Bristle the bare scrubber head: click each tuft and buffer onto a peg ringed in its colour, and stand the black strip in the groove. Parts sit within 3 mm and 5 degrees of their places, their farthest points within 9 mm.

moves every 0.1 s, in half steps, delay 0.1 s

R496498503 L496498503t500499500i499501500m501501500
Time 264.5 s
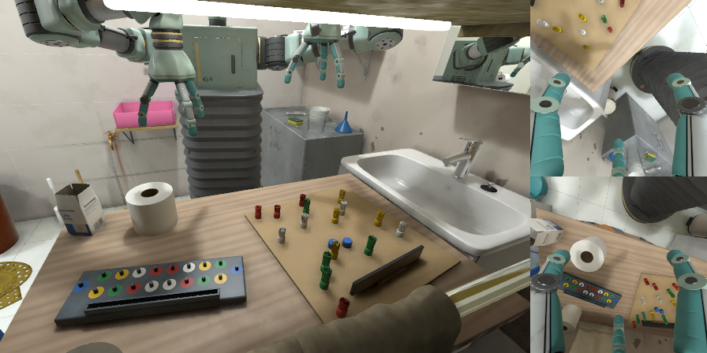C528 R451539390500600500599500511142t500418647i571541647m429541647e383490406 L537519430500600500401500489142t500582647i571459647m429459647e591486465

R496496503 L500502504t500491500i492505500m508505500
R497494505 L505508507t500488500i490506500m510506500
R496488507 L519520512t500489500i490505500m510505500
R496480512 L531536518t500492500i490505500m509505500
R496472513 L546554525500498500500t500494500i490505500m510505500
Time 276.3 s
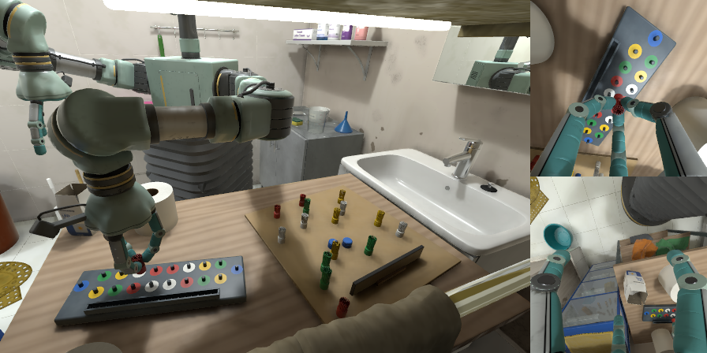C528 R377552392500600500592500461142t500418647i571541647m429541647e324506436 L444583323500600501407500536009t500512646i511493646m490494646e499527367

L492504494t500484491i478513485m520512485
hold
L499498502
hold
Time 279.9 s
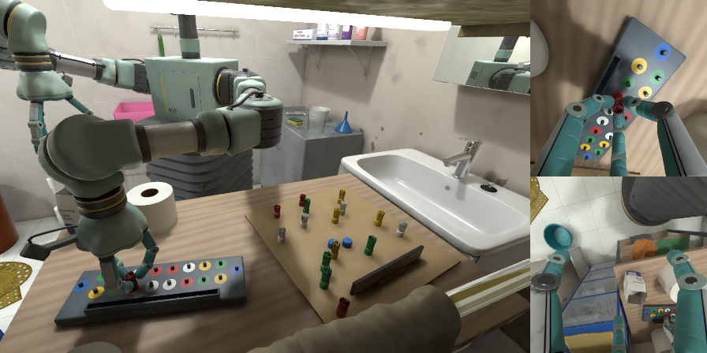C528 R377551392500600500592500461142t500418647i571541647m429541647e324506436 L443589322500600500407500536016t500516646i514491646m487492646e498531367

L509460509t500501500
L523450522t500501501i502500501m498499501
L548456544t500501501
L571472564t500503501i503499501m497498501
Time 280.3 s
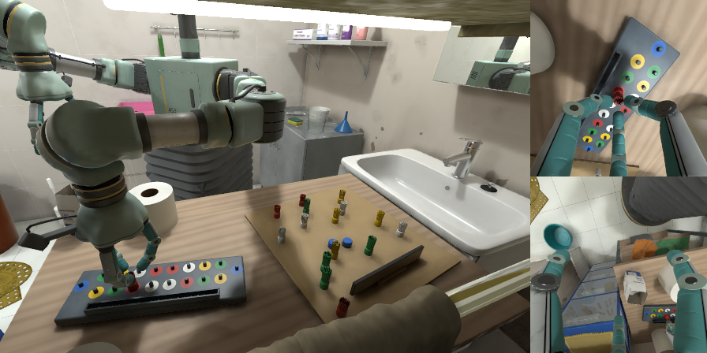C528 R377552392500600500592500461142t500418647i571541647m429541647e324506436 L445583324500600500407500536020t500518646i516490646m485491646e503526368

L589488577
L594494580m498499500
L595496583t500501500
L595496583
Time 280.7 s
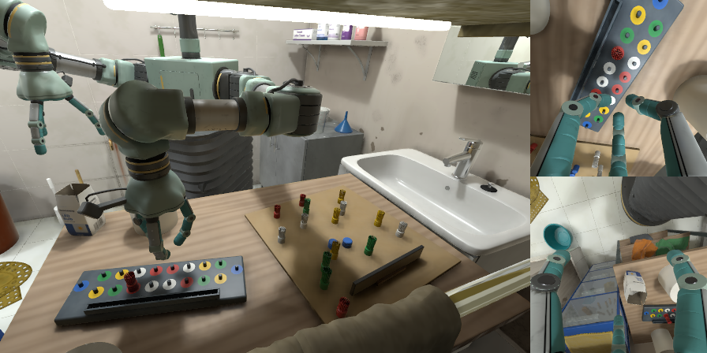C528 R377551392500600500592500461142t500418647i571541647m429541647e324506436 L461581337500600499407500536025t500520647i518490647m482490647e524526375

L594498584
L595498583
L594498582
L594496582
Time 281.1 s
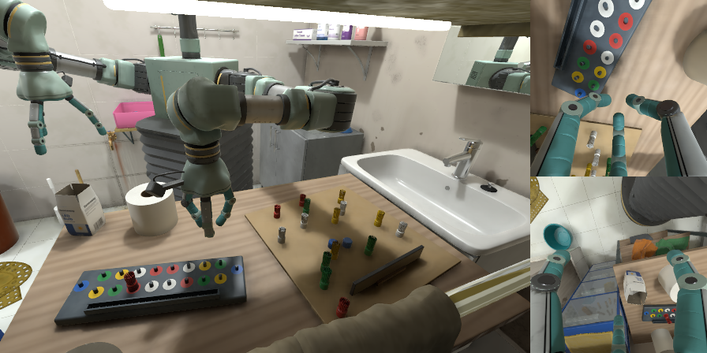C528 R377551392500600500592500461142t500418647i571541647m429541647e324506436 L478581351500600499407500536026t500521647i518489647m482490647e543527386

L594496582
L595496583
L595498583
L592502581
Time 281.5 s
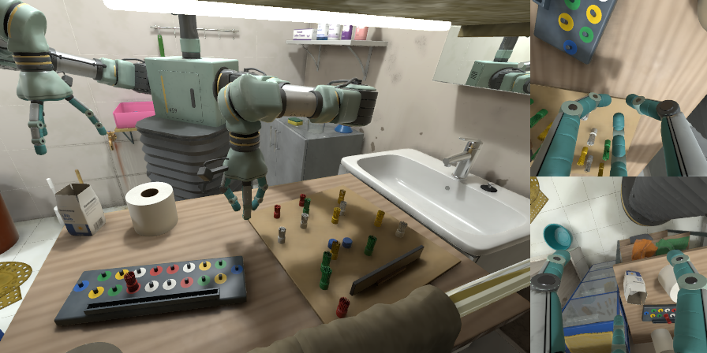C528 R377551392500600500592500461142t500418647i571541647m429541647e324506436 L495581366500600499407500536026t500521647i518489647m482490647e559529403

L581508571
L565512559
L541516538
L523516522
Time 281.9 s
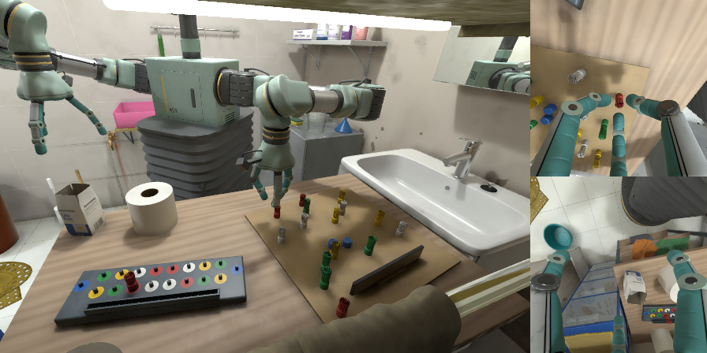C528 R377551392500600500592500461142t500418647i571541647m429541647e324506436 L510583378500600499407500536026t500521647i518489647m482490647e568530418

L508510511
hold
hold
L499498502
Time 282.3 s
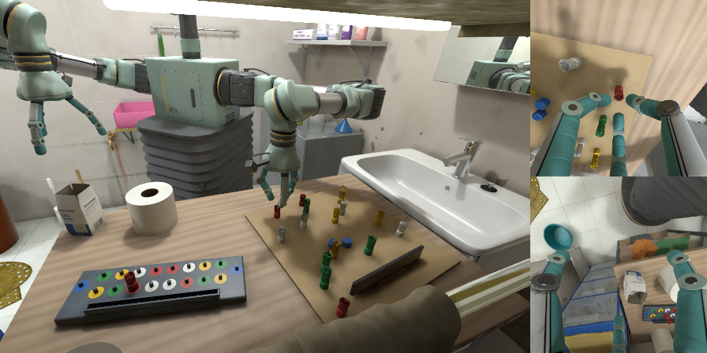C528 R377551392500600500592500461142t500418647i571541647m429541647e324506436 L511585379500600500407500536026t500521647i518489647m482490647e569531420

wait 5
L499500502
L497508501
L496518500
L496526500
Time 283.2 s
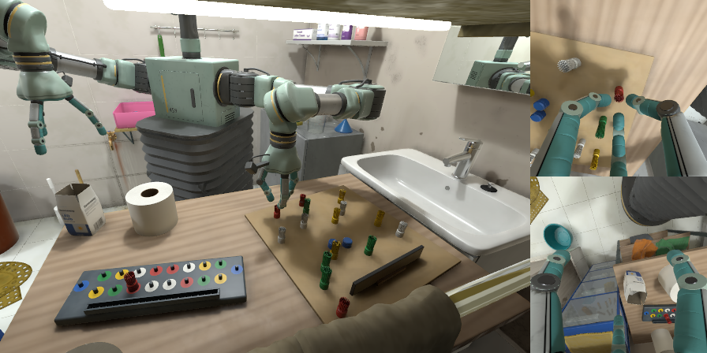C528 R377551392500600500592500461142t500418647i571541647m429541647e324506436 L511587379500600500407500536026t500521647i518489647m482490647e569531420

L497526501t500495500i495503500m504502500
L497520501
L498512504t500495500i495503500m504503500
L498506504t500495500i495503500m505503500
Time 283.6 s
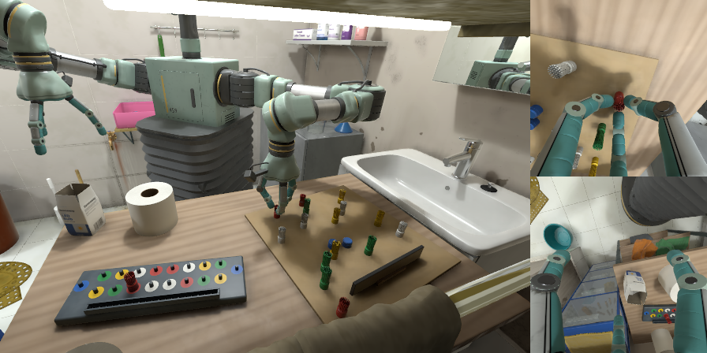C528 R377551392500600500592500461142t500418647i571541647m429541647e324506436 L511591379500600500407500536017t500516647i514492647m485491647e568531419

Lt500495500i495503500
Lt500499500i499501500m501500500
Lt500491495i487507492m512507493
Lt500482489i476514483m523513484
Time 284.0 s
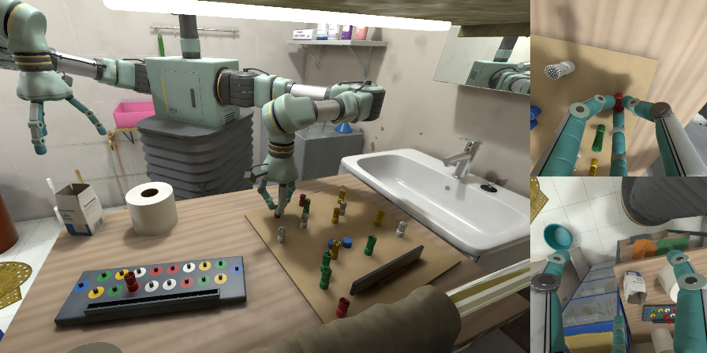C528 R377551392500600500592500461142t500418647i571541647m429541647e324506436 L511591379500600500407500536012t500514647i512493647m487493647e568531419

L499492502t500476484i470518474m530517475
L499482502i471517476m529517477
L494466499500496500500t500478486
L487450494500490500500
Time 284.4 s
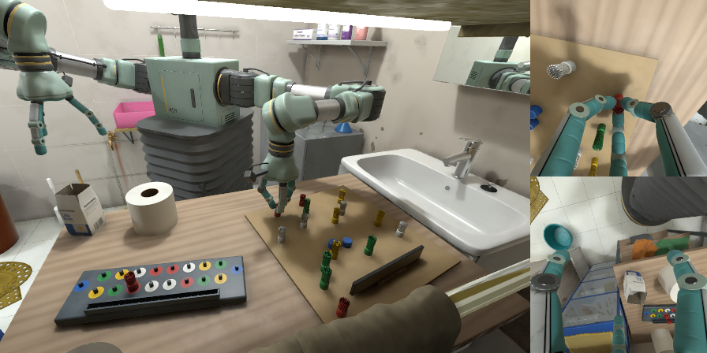C528 R377551392500600500592500461142t500418647i571541647m429541647e324506436 L511589379500600500407500536009t500512645i511494646m489493646e568531419

L469438481500480500500
L446436460500470500500
L423448444500462500500
L408464433500458500500
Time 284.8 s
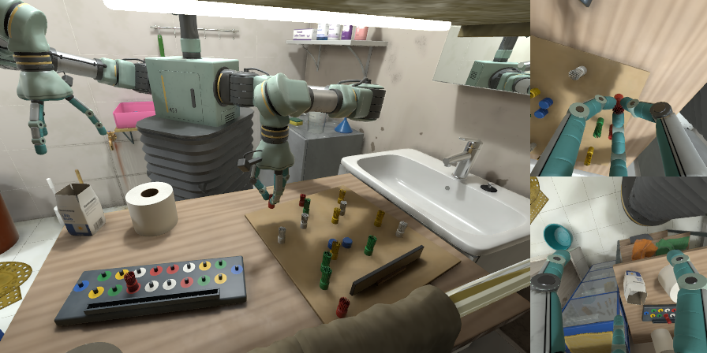C528 R377551392500600500592500461142t500418647i571541647m429541647e324506436 L503579373500600500402500520009t500512645i511494646m489493646e562529408

L402480427500458500500
L400490426500458500500
L400496426500458500500
L400498426498458499500e405494417
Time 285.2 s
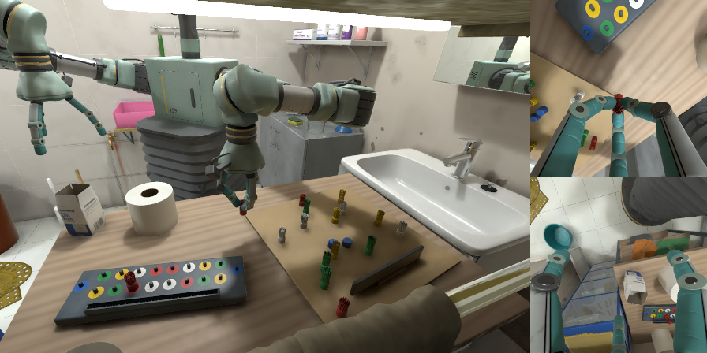C528 R377552392500600500592500461142t500418647i571541647m429541647e324506436 L485577359500600501400500494009t500512645i511494646m489493646e547528390

L398498426497458501500e401494425
L398496426497460501500e397498429
L398496426497460501500
L400498426498460499500
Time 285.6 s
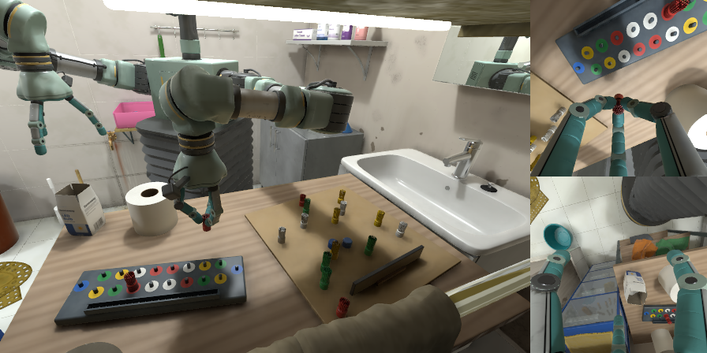C528 R377551392500600500592500461142t500418647i571541647m429541647e324506436 L467576345500600500405500468009t500512645i511494646m489493646e529527377

L408504433498462499500
L420502441498470499500
L439504457499480502500
L460506473499490502500
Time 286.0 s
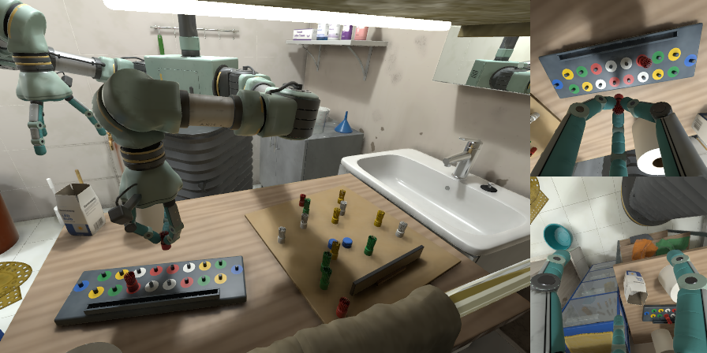C528 R377552392500600500592500461142t500418647i571541647m429541647e324506436 L452578333500600501413501450009t500512645i511494646m489493646e512528370

L479506488
hold
hold
L499498502498500499500
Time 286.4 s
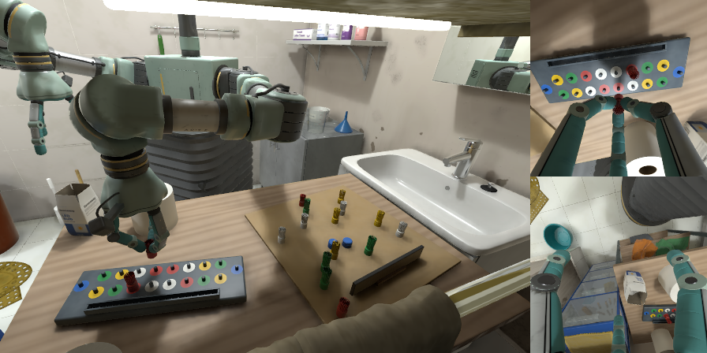C528 R377551392500600500592500461142t500418647i571541647m429541647e324506436 L449579331500600500414500449009t500512645i511494646m489493646e509528369

hold
hold
hold
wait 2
L502508501
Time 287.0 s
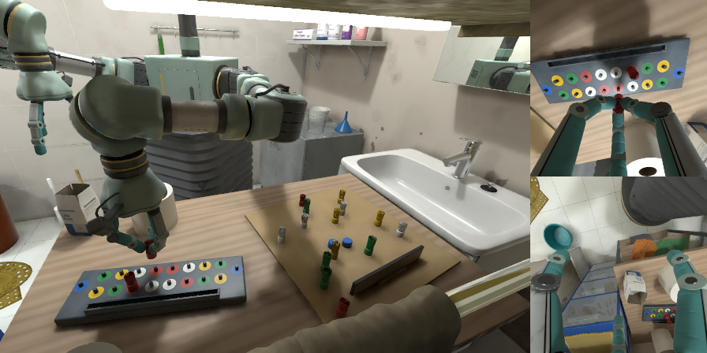C528 R377551392500600500592500461142t500418647i571541647m429541647e324506436 L449579331500600500414500449009t500512645i511494646m489493646e508528369

L502520501
L502530501i470516476m527518478
L500530500
L499526502
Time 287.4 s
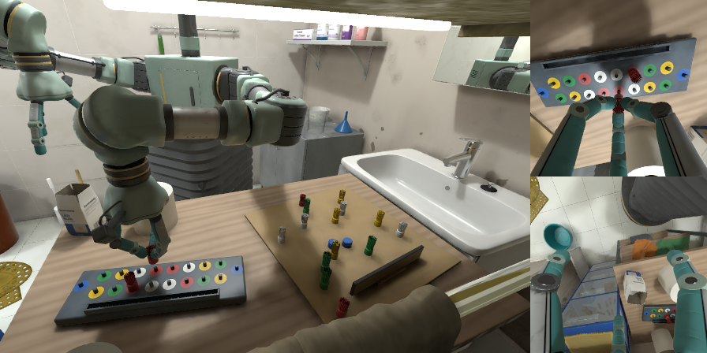C528 R377551392500600500592500461142t500418647i571541647m429541647e324506436 L449584331500600500414500449009t500512645i510493646m488493646e509531369

L499518502
L498516504t500481488i473515479m525516480
L500516504t500485492i478512485m520513486
L500518504
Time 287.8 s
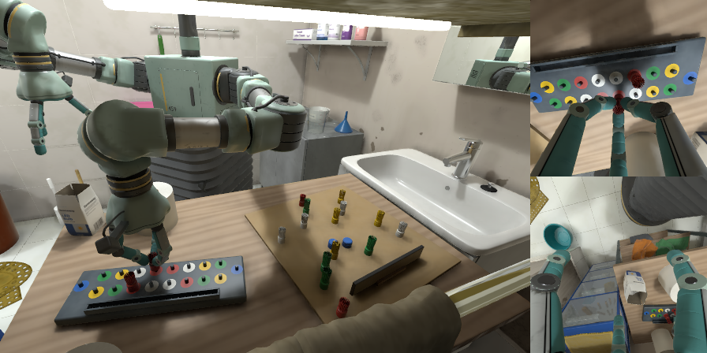C528 R377551392500600500592500461142t500418647i571541647m429541647e324506436 L449588331500600500414500449009t500512645i511494646m488493646e509534369

L501514503
L499510502
Lt500482490i475513482m523515484
Lt500480488i473515479m525516481
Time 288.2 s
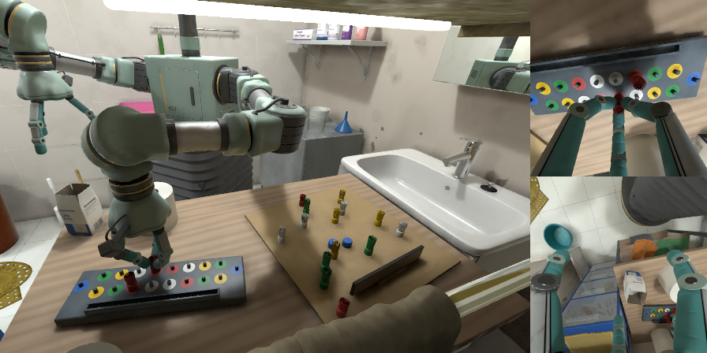C528 R377551393500600500592500461142t500418647i571541647m429541647e324506436 L449589331500600499414500449009t500512646i511494646m488493646e509534369

Lt500478486i471516476m528518478
Li471516477
hold
L501512503
L501514503
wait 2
L502518501
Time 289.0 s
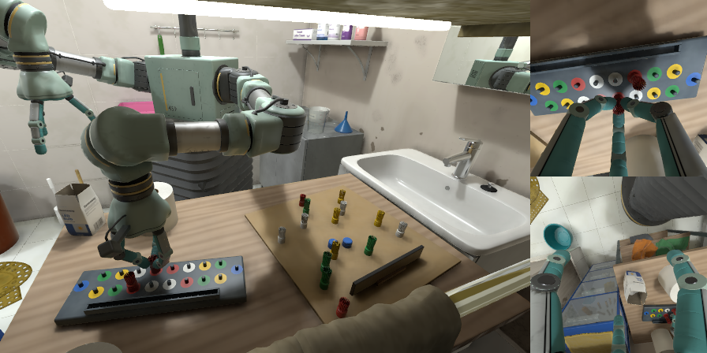C528 R377551393500600500592500461142t500418647i571541647m429541647e324506436 L449589331500600499414499449009t500512645i510494646m488493645e509535369

L501522503
Lt500478486i472517477m529516478
hold
hold
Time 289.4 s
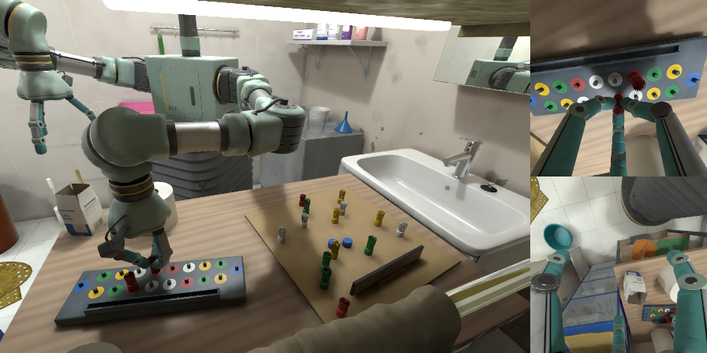C528 R377551393500600500592500461142t500418647i571541647m429541647e324506436 L449589331500600499414499449009t500511645i510494645m489493645e509535369

L504524502
L504528502
hold
hold
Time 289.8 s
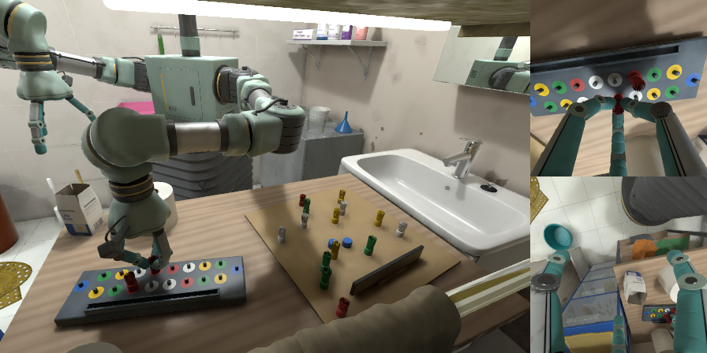C528 R377551393500600500592500461142t500418647i571541647m429541647e324506436 L449589331499600499414499449009t500511645i511494645m489493645e509535369

hold
L504524502
L504514502
L504504502
L502498501
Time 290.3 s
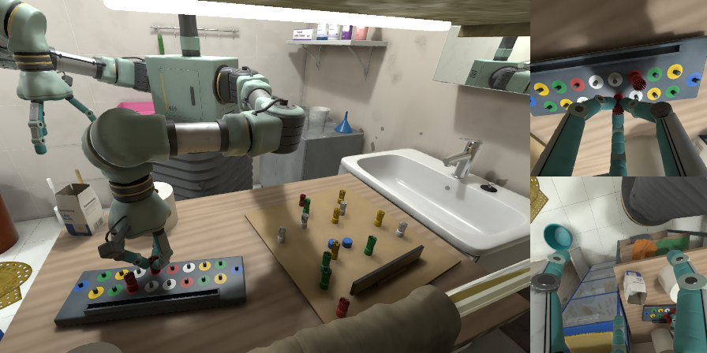C528 R377552392500600500592500461142t500418647i571541647m429541647e324506436 L449589331500600499414500449009t500511645i511494645m489493645e508535369

L501494503
L501494503
hold
Lt500481489i475515481m524515482
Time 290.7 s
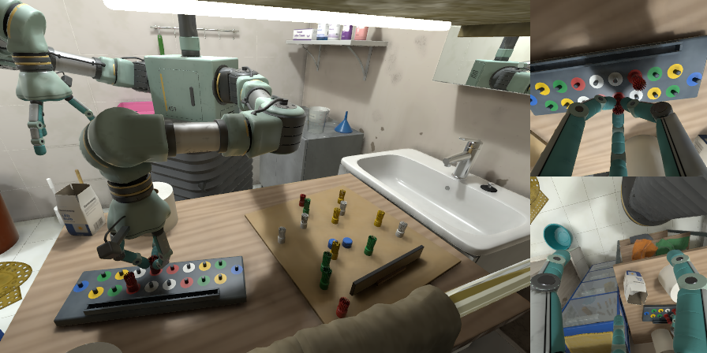C528 R377551392500600500592500461142t500418647i571541647m429541647e324506436 L449589331500600500414500449009t500512645i511494646m489493645e509534369

L501494503
hold
Lt500485492i480511487m519511488
L501498503t500495498i493504497m507504497
Lt500501500i501500500m499500500
Lt500502500i502499500m498499500
L499498502t500503499i502498499m498498499
L499492502
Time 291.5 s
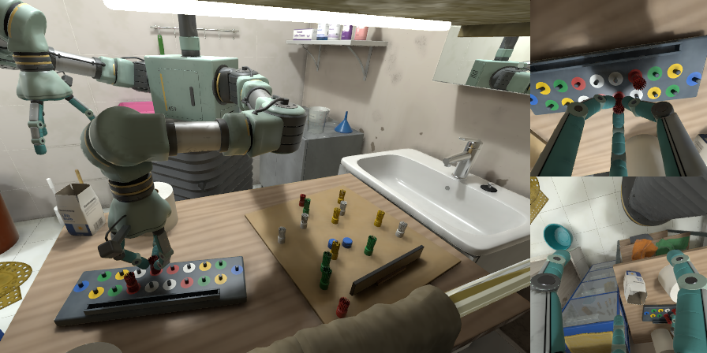C528 R377551392500600500592500461142t500418647i571541647m429541647e324506436 L449589331500600500414500449014t500515646i513493646m486492646e509534369

L501484503i501499500m499499500
L505470504500492500500
L512464504500484500500i502499500
L531466504500472500500t500501501i502499500m499500500
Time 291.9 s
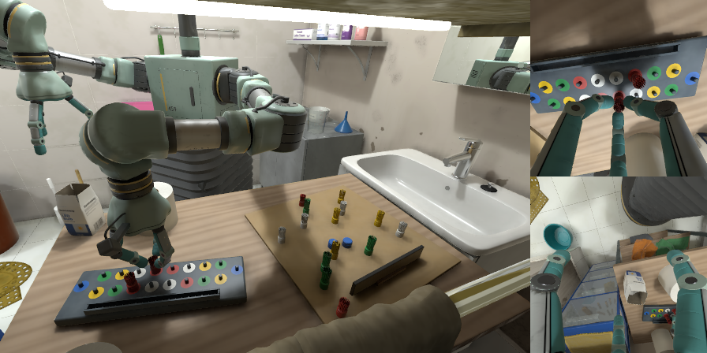C528 R377551392500600500592500461142t500418647i571541647m429541647e324506436 L450586331500600500415500447018t500516645i514492646m485491646e509532369

L553478506500464500500t500504501i504498500m497499500
L570488508500458500500t500504501i503498501m497499501
L578496509500456500500
L579498508500456500500
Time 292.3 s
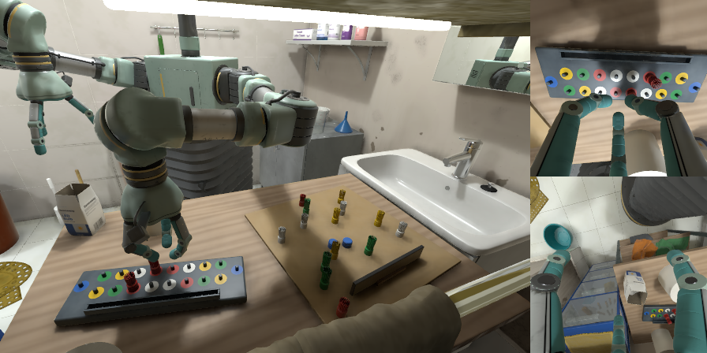C528 R377551392500600500592500461142t500418647i571541647m429541647e324506436 L459583332500600500429500429024t500520646i517490646m483490646e519531372

L577498507500456500500
L576496504500456500500
L577498502500456500500
L578496500500456500500
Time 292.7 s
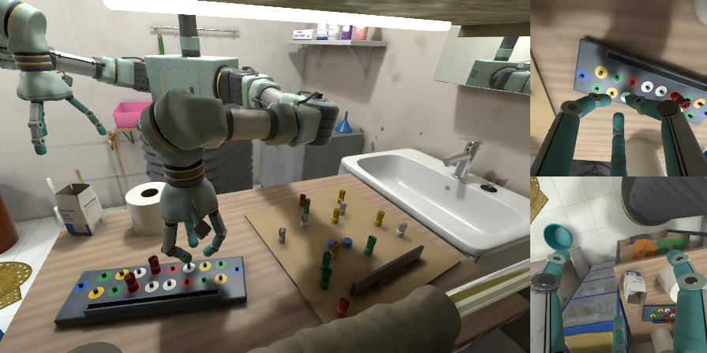C528 R377551392500600500592500461142t500418647i571541647m429541647e324506436 L473583332500600500451500413025t500521646i518489647m482490647e529532377

L577498498501456498500
L578496496501456498500
L577498493501456498500
L576496491500458500500
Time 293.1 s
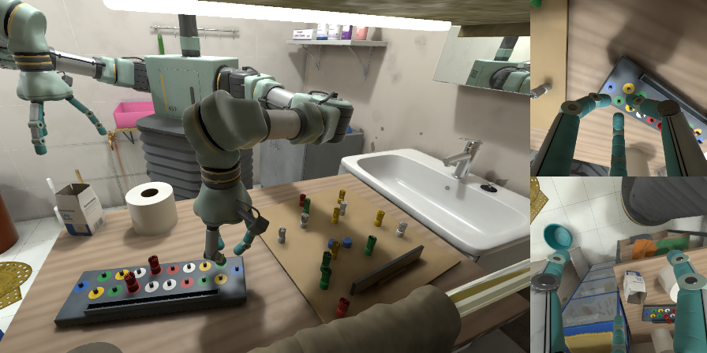C528 R377551392500600500592500461142t500418647i571541647m429541647e324506436 L488583331500600500477500403025t500521646i518489647m482490647e537533382

L573496487500458500500
L573496483498456499500
L574498481498456499500
L573498478498456499500
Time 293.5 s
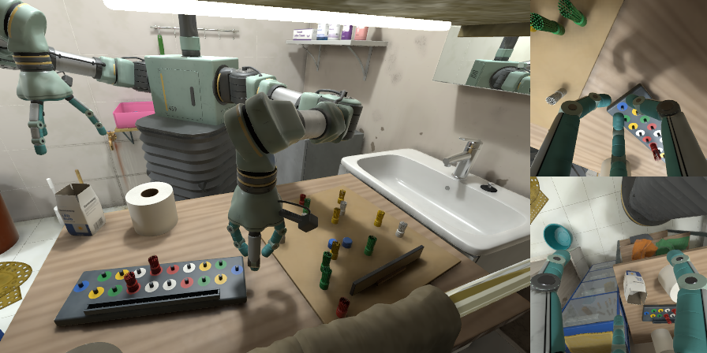C528 R377551392500600500592500461142t500418647i571541647m429541647e324506436 L501583328500600500504500400025t500521646i518489647m482490647e542533386

L572496475500456500500
L571496473500456500500
L570496472500458500500
L570496470498458499500
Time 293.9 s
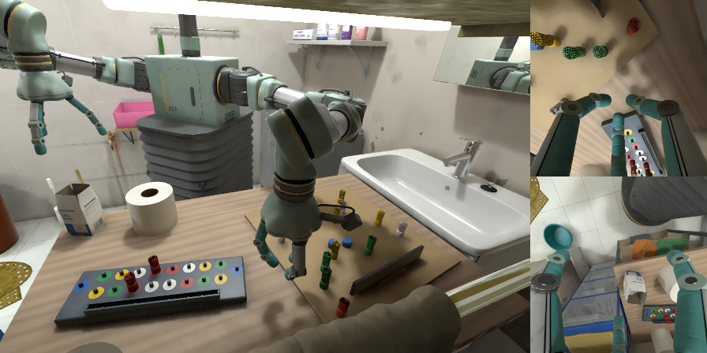C528 R377551392500600500592500461142t500418647i571541647m429541647e324506436 L515583324500600500531500405025t500521646i518489647m482490647e544532387

L569496469499456497500
L568498466499456497500
L565500467501458498500
L557502470500464500500
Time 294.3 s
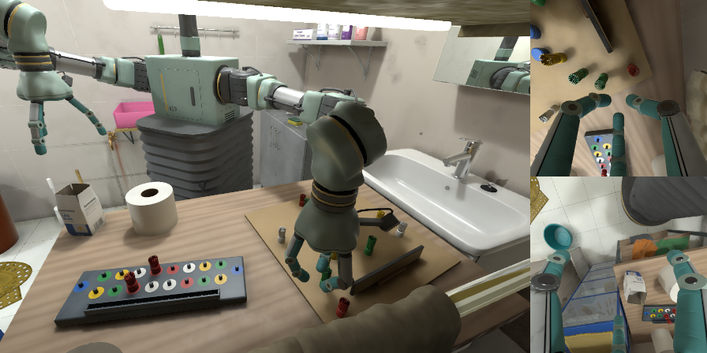C528 R377551392500600500592500461142t500418647i571541647m429541647e324506436 L527583317500600500555500417025t500521646i518489647m482490647e542532386

L547502476498472499500
L532504485498484499500
L519504494
L507502499
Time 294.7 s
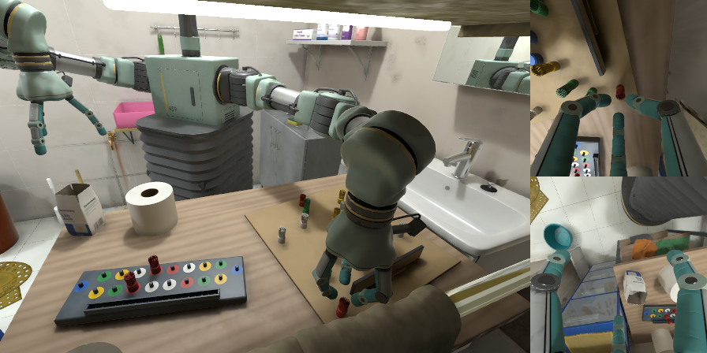C528 R377551392500600500592500461142t500418647i571541647m429541647e324506436 L536584313500600500568500427025t500521646i518489647m482490647e539532383

hold
hold
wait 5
L498500504
L496508505
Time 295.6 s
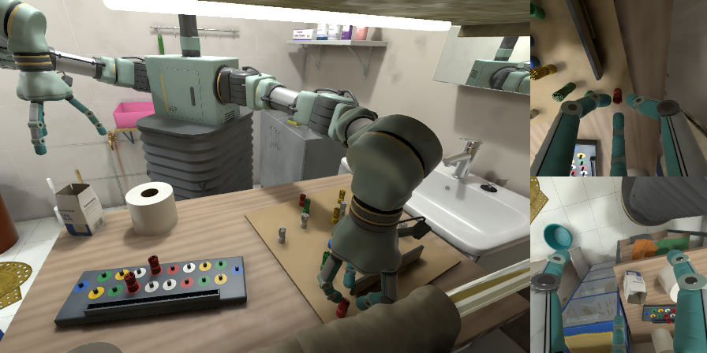C528 R377551392500600500592500461142t500418647i571541647m429541647e324506436 L536585312500600500568500427025t500521646i518489647m482490647e539532383

L493518505
L493524505
L496526505t500496500i496503500m505503500
L498520504
